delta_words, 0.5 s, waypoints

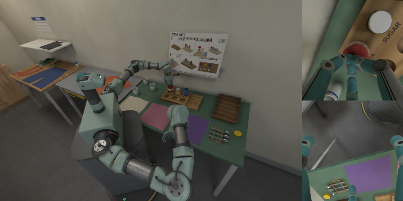R 63 695 415, 0 100 0, -19 0 98, 142, tips 0 -82 147, 71 41 147, -71 41 147. L 92 785 1101, 13 97 22, 49 12 -86, 0, tips 0 5 146, 6 -3 147, -4 -4 146. Base. Camera 892, -8 66 75, 99 13 0

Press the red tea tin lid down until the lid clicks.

R away 1 tipaway 0 L left 8 up 4 near 10 tipaway 0 open 49t500471478i462522460m536522461 B500500500
